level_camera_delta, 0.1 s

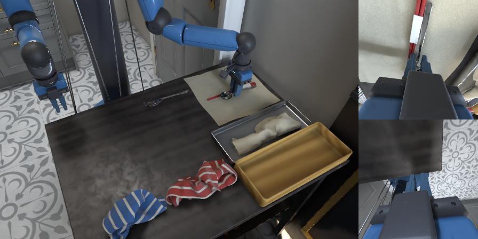R -423 708 671, 0 100 0, -89 0 -46, 14. L 222 770 812, 0 100 0, 46 0 -89, 16. Base. Camera 790, 0 76 65, 100 1 0

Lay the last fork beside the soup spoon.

R500500500 L501490500 B500500500
